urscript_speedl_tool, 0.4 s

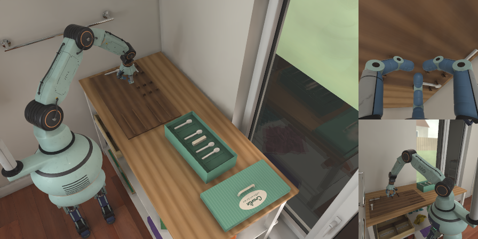R -324 1202 1452, -14 97 22, -50 -26 83, 18, tips 0 -17 133, 15 9 133, -15 8 133. Base. Camera 1274, 0 73 68, 100 0 0

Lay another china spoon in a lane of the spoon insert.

speedl(in_tool([0.048, 0.256, 0.103, -0.15, 0.00, 0.03]), a=5)
rq_move(222)
set_thumb([0.000, 0.000, 0.000])
set_index([0.000, 0.000, 0.000])
set_middle([0.000, 0.000, 0.000])
set_base([0.000, 0.000, 0.000])
